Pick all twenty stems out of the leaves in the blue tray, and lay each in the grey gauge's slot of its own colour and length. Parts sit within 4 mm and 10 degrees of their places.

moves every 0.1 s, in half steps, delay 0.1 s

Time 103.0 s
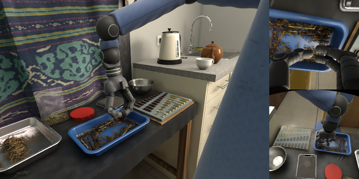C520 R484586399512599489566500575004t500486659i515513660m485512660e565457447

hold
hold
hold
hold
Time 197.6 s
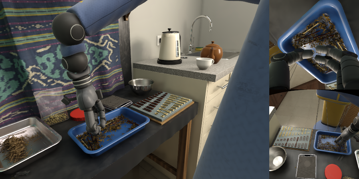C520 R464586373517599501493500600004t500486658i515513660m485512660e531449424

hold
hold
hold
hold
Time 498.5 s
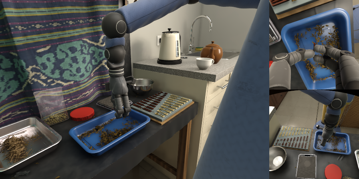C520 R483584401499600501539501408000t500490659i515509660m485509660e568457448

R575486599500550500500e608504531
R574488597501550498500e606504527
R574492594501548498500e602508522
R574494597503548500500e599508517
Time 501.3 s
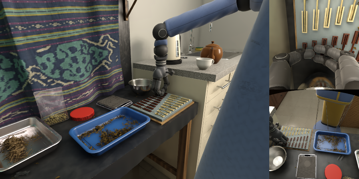C520 R538591473503600503429504430000t500490659i515508661m485508661e635466458

hold
hold
hold
hold
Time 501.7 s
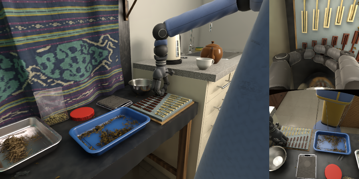C520 R538591473503600503429504430000t500490659i515508661m485508661e635466458

hold
hold
hold
hold
hold
R501498498
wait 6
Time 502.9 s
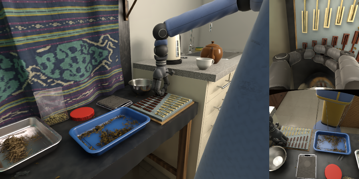C520 R538591473503600503429504430000t500490659i515508661m485508661e636466458

R500498497
hold
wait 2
Rt500503499i500498499m500498499
Rt500501499i500499499m500499499
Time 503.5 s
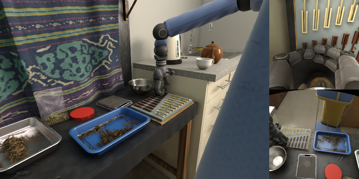C520 R538591473503600503429504430000t500490659i515508661m485508661e636466458

Rt500499500i500501500m500501500
Rt500498500i500502500m500502500
Rt500497500i500504500m500504500
Rt500497500
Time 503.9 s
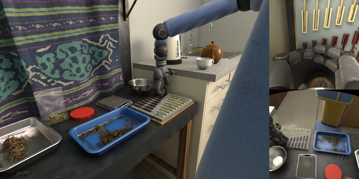C520 R538591473503600503429504430000t500489659i515509660m485509660e636466458

hold
hold
hold
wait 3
R500480497
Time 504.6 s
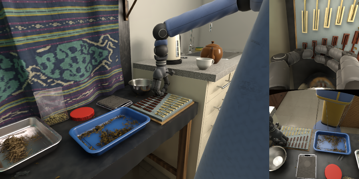C520 R538591473503600503429504430004t500486659i515512660m485512660e636466458

R495460491t500496500i500504500m500504500
R476448466t500488500i500513500m500512500e485470496
R455450434500500500500t500481501i500518500m500518500e458444492
R438458411t500483501i500517500m500517500e439446493
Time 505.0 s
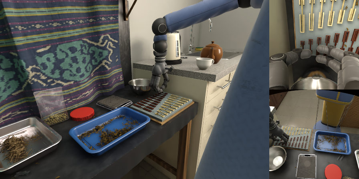C520 R536585471502600503429504430012t500482659i515516660m485516660e635462458

R428466398499500502500e430468496
R424472392e427486499
R424472392t500499500e424490499
R426472391497500500500t500500499e420490495
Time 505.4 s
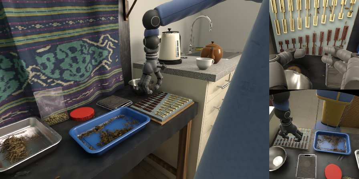C520 R520577448502600503429503430045t500465660i515533660m485533660e621453456

R424474392e416480490
R423474391496500502500e405456476
R423472391e405452471
R424470389e410470475
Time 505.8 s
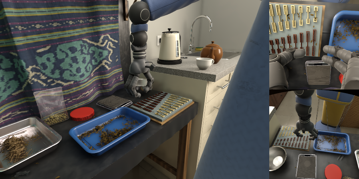C520 R506572428501600502429502430045t500465659i515533660m485533660e601446453

R426472394e410492478
R429474399498500503500e417492476
R436478407e426492475
R452482429
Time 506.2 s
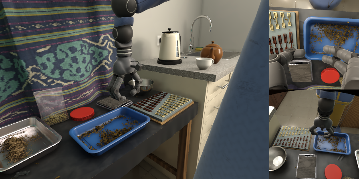C520 R489566403500600501429501430045t500465659i515533660m485533660e581441447

R467488454
R484492478497500500500
hold
hold
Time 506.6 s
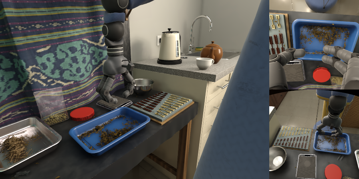C520 R483564395500600500429500430045t500465659i515533660m485533660e571440443

hold
hold
hold
hold
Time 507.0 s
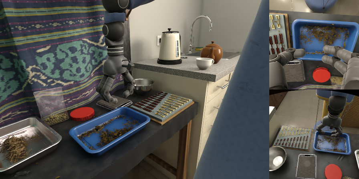C520 R483564395500600500429500430045t500465659i515533660m485533660e571440443

hold
hold
hold
hold
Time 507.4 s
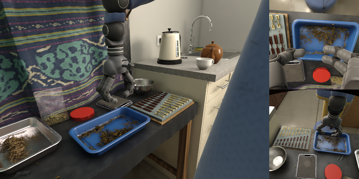C520 R483564395500600500429500430045t500465659i515533660m485533660e572440444

done
